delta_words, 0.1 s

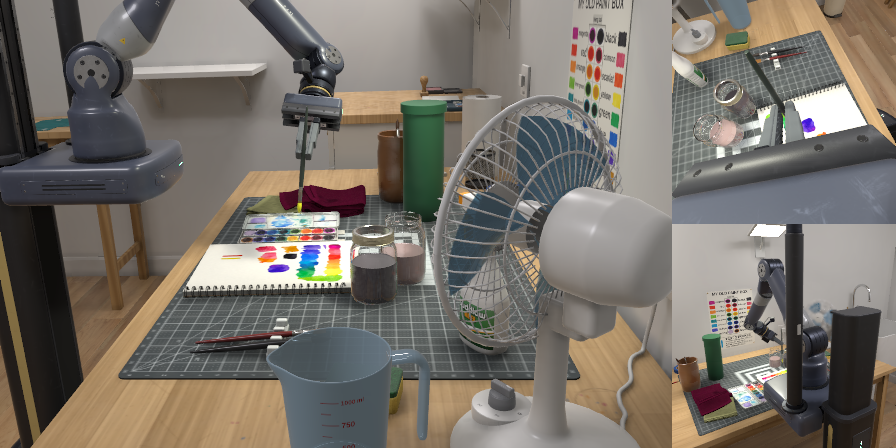R -68 250 1227, -16 65 -74, -99 -13 11, 7. Base. Camera 488, -1 31 95, 100 4 0

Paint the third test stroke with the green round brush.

R right 48 up 8 near 21 tipaway 1 cw 1 tipright 2 close 7 B500500500
